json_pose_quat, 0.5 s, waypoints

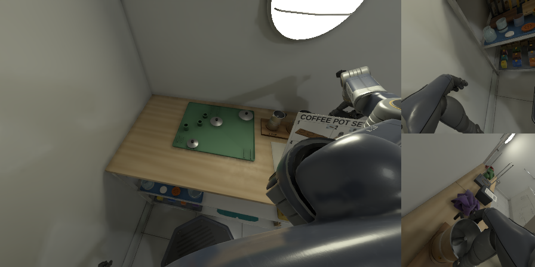R 255 -840 952, 0 0 -100, -51 -86 0, 80, tips 15 -6 125, 24 89 126, 6 89 127, -10 43 56, -22 42 51. L 140 363 601, 0 0 -100, -100 -10 0, 96, tips 15 12 123, 21 -106 124, 4 -106 125, -13 -107 122, -28 -104 102. Base. Camera 98 -31 1455, 55 -25 -80, -41 -91 0
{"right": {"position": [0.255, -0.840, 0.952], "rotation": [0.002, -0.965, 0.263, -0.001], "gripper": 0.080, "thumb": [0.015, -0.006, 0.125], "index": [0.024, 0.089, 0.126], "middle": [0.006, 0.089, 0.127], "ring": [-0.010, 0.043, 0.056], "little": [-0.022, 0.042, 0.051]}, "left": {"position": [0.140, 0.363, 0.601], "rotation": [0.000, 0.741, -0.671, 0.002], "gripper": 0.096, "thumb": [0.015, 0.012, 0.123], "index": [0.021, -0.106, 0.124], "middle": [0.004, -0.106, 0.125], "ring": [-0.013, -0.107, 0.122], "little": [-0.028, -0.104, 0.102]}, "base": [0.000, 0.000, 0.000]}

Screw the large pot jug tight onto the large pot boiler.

{"right": {"position": [0.255, -0.841, 0.955], "rotation": [0.000, -0.996, 0.087, -0.001], "gripper": 0.065, "thumb": [0.018, 0.036, 0.125], "index": [0.021, 0.061, 0.123], "middle": [0.006, 0.065, 0.122], "little": [-0.021, 0.042, 0.051]}, "left": {"position": [0.140, 0.363, 0.602]}}
